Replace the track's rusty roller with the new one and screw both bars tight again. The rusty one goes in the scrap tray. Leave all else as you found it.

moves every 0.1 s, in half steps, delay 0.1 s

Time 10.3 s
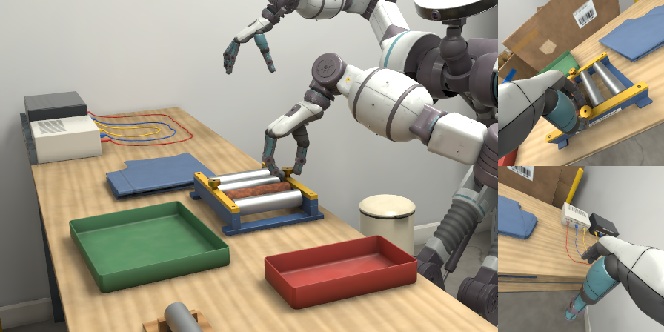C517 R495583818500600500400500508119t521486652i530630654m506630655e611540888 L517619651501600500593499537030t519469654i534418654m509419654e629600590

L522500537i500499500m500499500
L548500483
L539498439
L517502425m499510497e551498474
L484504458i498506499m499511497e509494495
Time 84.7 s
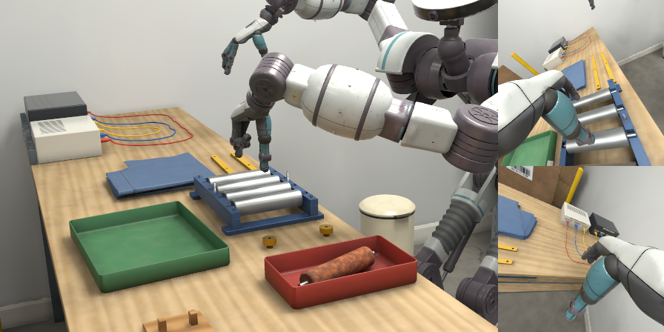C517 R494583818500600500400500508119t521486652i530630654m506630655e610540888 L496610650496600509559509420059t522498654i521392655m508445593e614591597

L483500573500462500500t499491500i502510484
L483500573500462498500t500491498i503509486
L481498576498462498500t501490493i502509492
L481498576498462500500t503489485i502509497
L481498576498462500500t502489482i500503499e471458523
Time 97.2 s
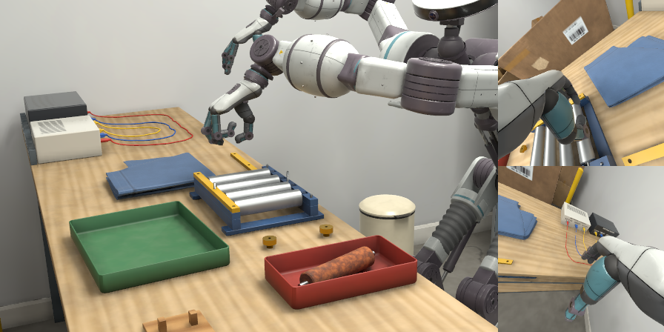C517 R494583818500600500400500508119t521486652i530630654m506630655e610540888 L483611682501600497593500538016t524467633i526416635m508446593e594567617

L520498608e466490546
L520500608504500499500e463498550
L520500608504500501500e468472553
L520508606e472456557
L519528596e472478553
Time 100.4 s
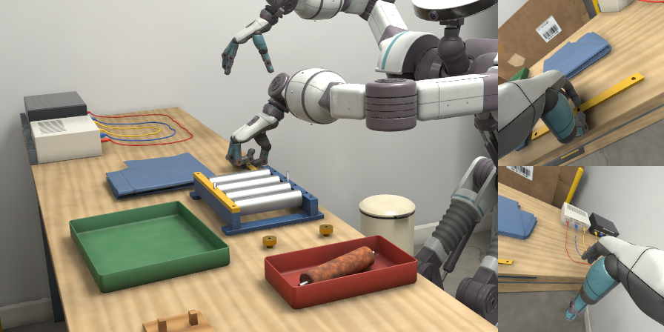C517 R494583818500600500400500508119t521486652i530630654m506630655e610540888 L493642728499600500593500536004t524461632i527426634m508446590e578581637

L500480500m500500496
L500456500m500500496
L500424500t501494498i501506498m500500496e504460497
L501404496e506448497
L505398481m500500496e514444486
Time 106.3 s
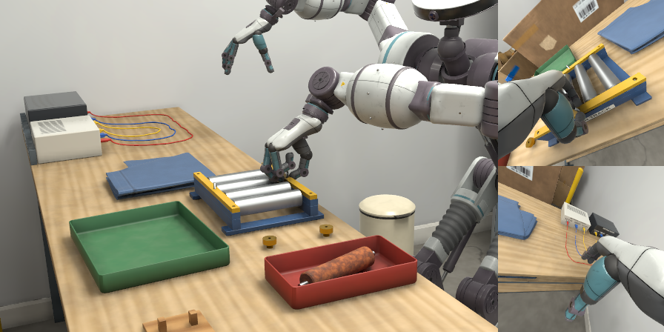C517 R494583818500600500400500508119t521486652i530630654m506630655e610541888 L517628652501600496591501541005t524461633i527427635m508444579e629575588

hold
L500502500t500501500i500499500
L500498500t500501500i499499500
L500480500t500505501i499494500m500500501
L500460500t501509500i499489499m500501506e500478502
L500438500t500506500i499492500m500502509e504462501
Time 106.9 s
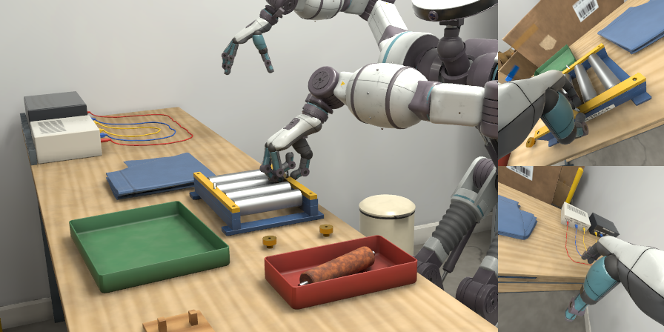C517 R494584818500600500400500508119t521486652i530630654m506630655e610541888 L517627652501600497591500541009t524463633i526424636m508444579e629575588

L498426500t500502500m500502509e503456504
L498434500t500498500m500500507
L500454500m500499505
L500478500
Lm500500502
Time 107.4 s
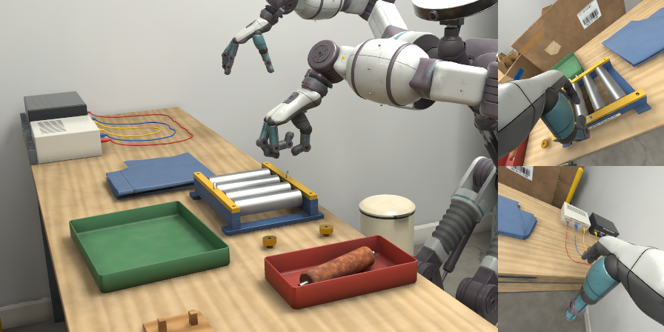C517 R494583818500600500400500508119t521486652i530630654m506630655e610540888 L517612652501600497591500541017t524468634i525416635m508446590e630566589

hold
hold
Lt500501501i500499502m500500501
Lt501508510i500490512m499498514
Lt501523519i501472519m498487539
Lt499536518i505462515m499452556
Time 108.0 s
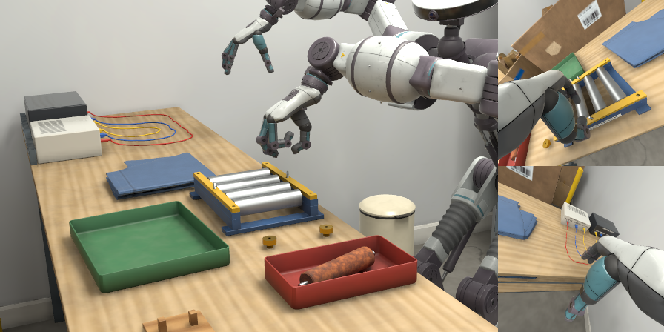C517 R494583818500600500400500508119t521486652i530630654m506630655e610540888 L517611652501600496591500541024t525472639i525409644m508446601e630566589

Lt498535509i506470506m501429545
Lt497524500i507486500m502446522
Lt498512498i505493499m502470503
Lm501487500
Li501497499
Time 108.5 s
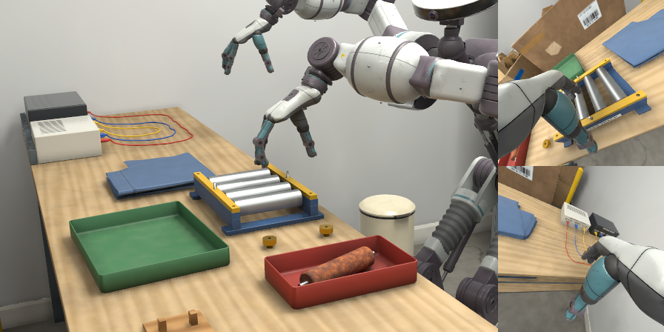C517 R494583818500600500400500508119t521486652i530630654m506630655e610540888 L517611652501600496591500541118t522513652i533372654m509377654e630566589

Lt500497501i500503501m500502500
L506500485t500494502i500507501m500509500
L513500464t500491501i500510501m500512500
L520500442502500500500t500490501i500511500m500511500e549504476
L525500427t500489500i500510500m500510500
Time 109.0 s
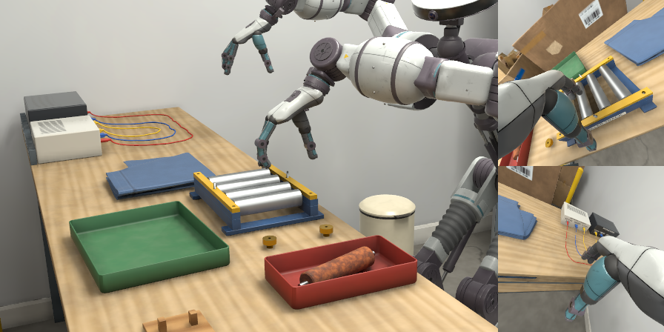C517 R494584818500600500400500508119t521486652i530630654m506630655e610540888 L519611647501600496591500541105t522506654i534380655m509381655e632567588

L528500421502500502500t500490500i500510500m500511500
L528500421t500490500i500510500m500511500
L527500421502498500500t500490500i500511500m500511500e561510479
L527500421t500491500i500511500m500511500e562506481
L527500421t500491500i500511500m500511500e562504483
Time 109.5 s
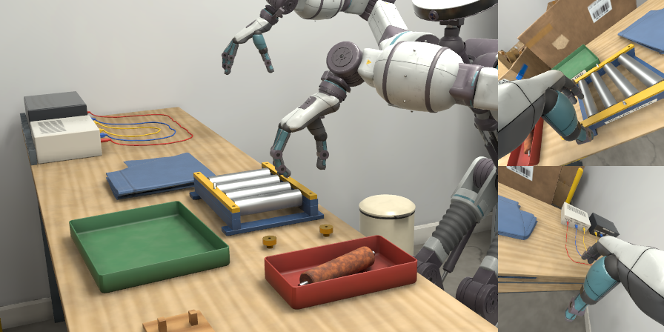C517 R494583818500600500400500508119t521486652i530630654m506630655e610541888 L526611627501600498591500541073t522490654i534396655m509398655e649570581

L527502421502500500500t500491500i500511500m500511500
L527500421t500491500i500511500m500505500
L528504421t500491500i500506500m500505500
L527512423500498502500t500490500i500504500m500504500e555514490
L524528430t500499499i500503499e547514493
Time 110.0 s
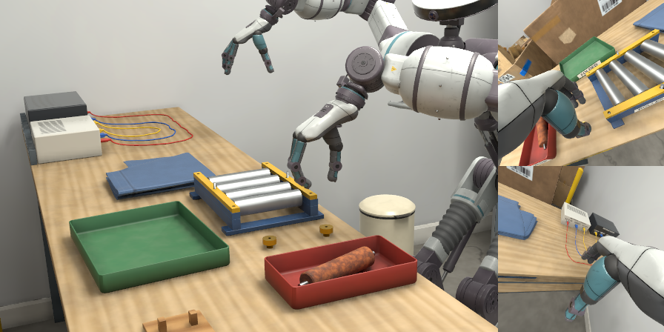C517 R494583818500600500400500508119t521486652i530630654m506630655e610541888 L533611605501600500591500542046t522477654i534411655m509410655e664572577

L517550451502500500500t500500499i500502500m500501500
L509566476t500498500
L503570491t500496500i500501500m500501500
L500552498t499500500i500499500m501500500
L500528502t500498500i500499500
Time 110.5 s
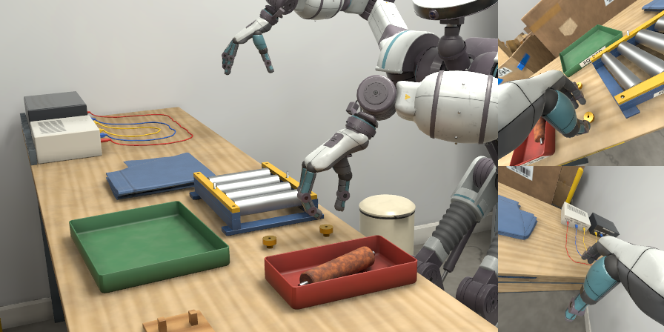C517 R494584818500600500400500508119t521486652i530630654m506630655e610540888 L536625596500600501591499542039t522472653i534414655m509413655e672579576

L500510502i500499500
Lt500498500
hold
hold
L500516500498500500500t500497500i500503500m499503500e498500500
L500530498t500495500i500505500m499505500e500506500
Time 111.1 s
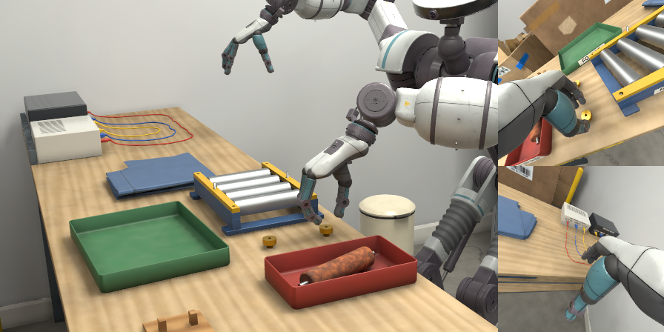C517 R494583818500600500400500508119t521486652i530630654m506630655e610540888 L536628597500600501591499542038t522471653i534413655m510413655e672581576

L500538498i500505500m500505500e500512500
L500532498t500496500i500505500m500505500
L500520500t500496500i500505500m500505500
Lt500496500i500505500m500505500
L500500502t500501500i500505500m500505500
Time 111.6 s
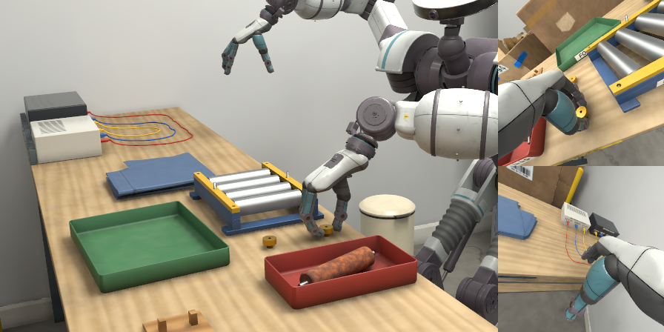C517 R494583818500600500400500508119t521486652i530630654m506630655e610540888 L536635596500600500591500542026t522466653i534420655m509420655e672584576

Li500500499m500502500
Lt501487497i499506498m500505498
Lt502472491i498511496m499510495
Lt504463487i498516495m499515493
Lt503467487i498517494
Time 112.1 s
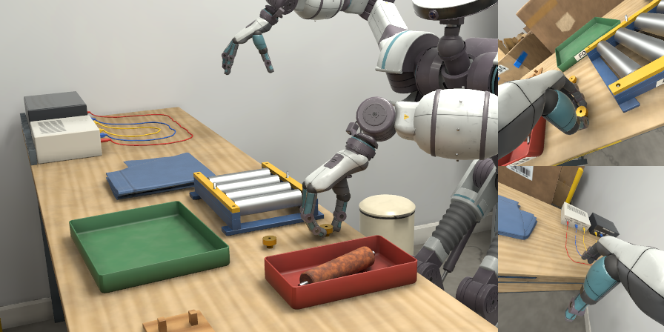C517 R494583818500600500400500508119t521486652i530630654m506630655e610540888 L536635597500600500591500542020t522463653i534422654m509423654e672584576

L500496500t502474491i498515495m499512495
L500478500t502478493i498513496m499510496
L500454500
L498424502
L496406511500498500500t502476492i497514496m500511495e492456501
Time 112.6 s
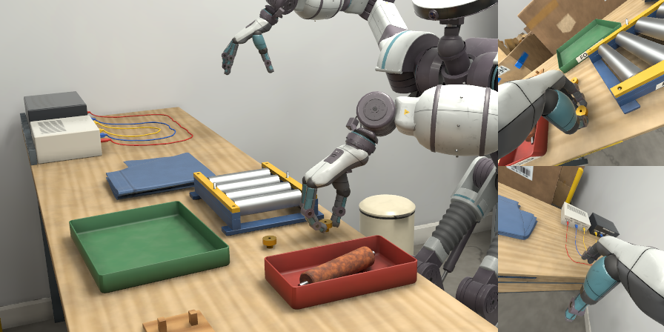C517 R494583818500600500400500508119t521486652i530630654m506630655e610540888 L536631596500600500591500542019t522462653i534422655m508424654e672582576

L487408534500494500500t502473490i497516495m500512494e474452504
L479422560500492500500t503470489i497518494m500514494e453456509
L470452585500490500500t503468488i497519494e435466514
L467478600500486500500m499514494e427476515
L465498604500486500500e414482521
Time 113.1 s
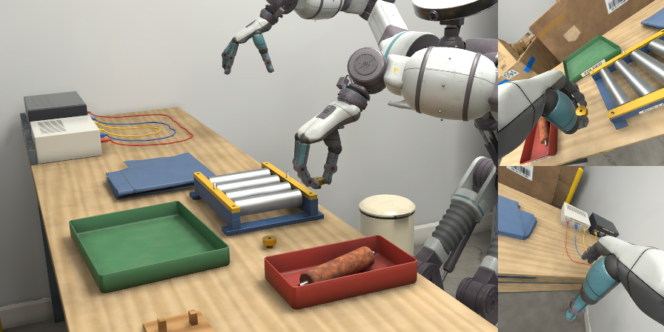C517 R494583818500600500400500508119t521486652i530630654m506630655e610540888 L532610608499600500588501547018t522462653i534422655m509424654e663571578

L465500604500486498500e414480523
L465494604500486500500e409480530
L467500606500486500500e408484534
L467498602500488500500e411482538
L470502594500490500500e415482541
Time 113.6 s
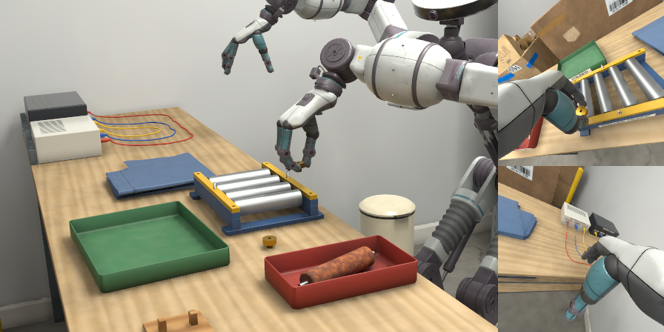C517 R494583818500600500400500508119t521486652i530630654m506630655e610540888 L523610636500600500581500558018t522462653i533422655m508424654e640567585

L476506570498492500500
L485510545500494500500
L493518521
L497520509
L500514502
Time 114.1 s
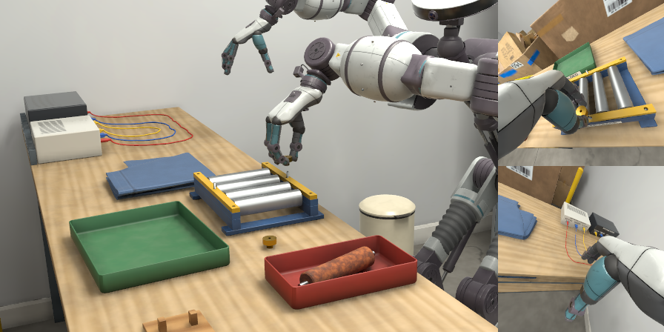C517 R494584818500600500400500508119t521486652i530630654m506630655e610540888 L518612653500600500577500564018t522462653i533422655m508424654e625565592

L500504500
hold
hold
hold
hold
hold
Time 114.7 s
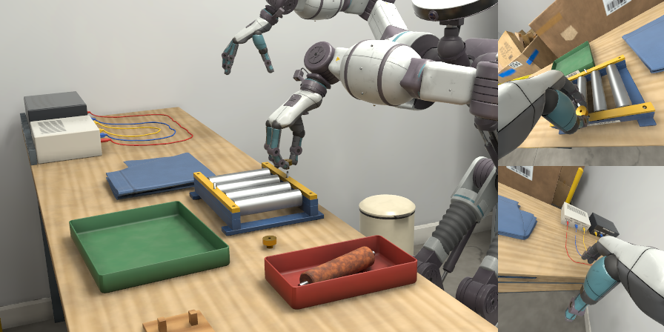C517 R494583818500600500400500508119t521486652i530630654m506630655e610540888 L518614653500600500577500564018t522462653i533422655m508424654e625566592

L502500500
L504500499
L504502499
L502506502
L500508502
L500510500
